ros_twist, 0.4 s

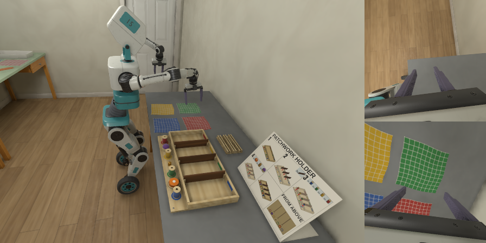R 596 -98 91, 13 -3 -99, 99 3 13, 128. L 364 301 206, 1 30 -96, 100 -3 0, 58. Base. Camera 6 -1448 803, 29 79 -53, 95 -30 7

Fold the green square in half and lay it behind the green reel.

right_twist: {linear: {x: -0.035, y: -0.009, z: 0.006}, angular: {x: 0.08, y: 0.26, z: -0.29}}
right_gripper: {position: 0.128}
left_twist: {linear: {x: 0.000, y: 0.000, z: 0.000}, angular: {x: 0.00, y: 0.00, z: 0.00}}
left_gripper: {position: 0.058}
cmd_vel: {linear: {x: 0.000, y: 0.000}, angular: {z: 0.000}}
